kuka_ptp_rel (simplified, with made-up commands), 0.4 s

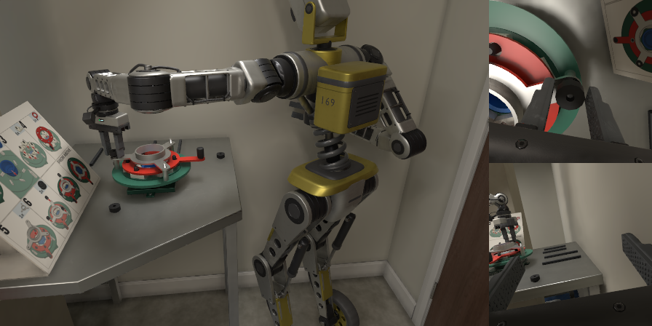R joints -46 -3 13 136 -67 63 -100, 256 -110 138, 60 76 25, 78 -63 5, 110. L joints 45 96 -50 93 -87 85 119, 335 549 111, 0 1 -100, 86 51 0, 36. Torso joints 432. Base. Camera -626 771 514, 72 -53 -44, -59 -80 -1

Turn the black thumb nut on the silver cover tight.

L: PTP_REL {A1 -1.27, A2 0.43, A3 0.94, A4 0.15, A5 0.46, A6 -0.67, A7 41.14}
